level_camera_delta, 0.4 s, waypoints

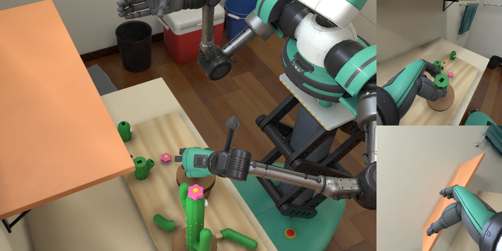R -122 629 995, -44 -9 -89, -90 4 44, 96, tips 15 -12 123, 21 106 124, 4 106 125, -13 107 122, -28 104 102. L 25 959 778, 5 78 62, 100 1 -9, 35, tips 16 -23 125, 21 -74 126, 3 -73 125, -10 -40 67, -22 -39 60. Base. Camera 1152, 0 73 68, 100 0 0

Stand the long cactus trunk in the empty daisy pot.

R500500500 L500504500500500500486t501484496i499513497m500504499r500500500l500500500 B500500500
